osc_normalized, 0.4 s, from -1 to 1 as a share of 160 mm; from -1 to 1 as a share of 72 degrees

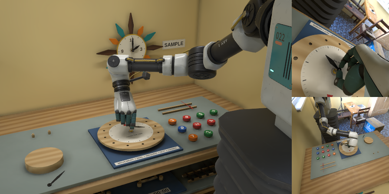R 318 -508 60, 0 1 -100, -12 99 1, 1, tips 18 34 107, 19 56 108, 7 45 63, -10 42 56, -22 41 51. Base. Camera 406 520 590, -13 -92 -37, -99 14 0

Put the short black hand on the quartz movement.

[-0.007, -0.006, -0.059, -0.004, -0.001, -0.025, 1.00, 0.000, 0.000, 0.000, 0.000, 0.000, 0.000, 0.000, 0.000, 0.000, 0.000, 0.000, 0.000, 0.000, 0.000, 0.000, 0.000, 0.000, 0.000]
